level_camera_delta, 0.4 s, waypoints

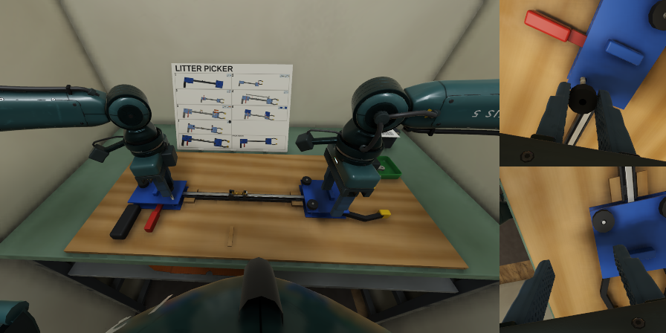R 177 322 246, 0 100 0, 2 0 100, 60. L -206 351 302, 0 100 0, -15 0 99, 26. Base. Head 2 43. Camera 441, 0 68 73, 100 0 0

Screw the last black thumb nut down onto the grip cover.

L500508500500500500474 B500500500
